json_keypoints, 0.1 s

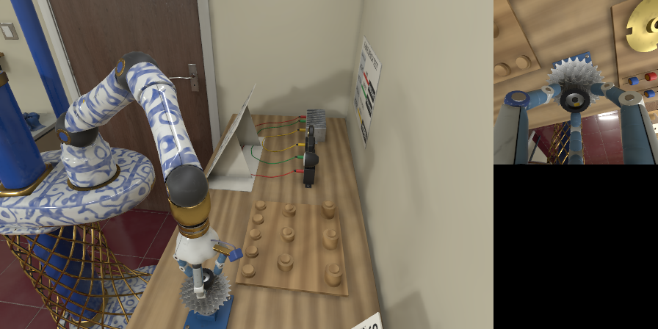R 454 -385 962, 0 0 -100, -83 -55 0, 53, tips 0 -35 146, 30 17 147, -30 17 146. Base. Camera 572 -838 1553, -2 84 -55, 100 0 -3
{"arm": {"points": [453.4, -385.1, 1082.1, 484.2, -364.8, 962.2, 423.2, -405.1, 962.0], "thumb": [0.0, -34.7, 146.1], "index": [30.0, 17.4, 146.6], "middle": [-29.7, 17.0, 146.2]}, "base": [0.0, 0.0, 0.000]}

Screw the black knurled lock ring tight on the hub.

{"arm": {"points": [453.5, -385.2, 1081.9, 471.2, -352.9, 962.0, 436.4, -417.0, 961.8], "thumb": [0.0, -34.9, 146.0], "index": [30.0, 17.3, 146.7], "middle": [-30.2, 17.6, 146.1]}, "base": [-0.1, 0.0, 0.000]}
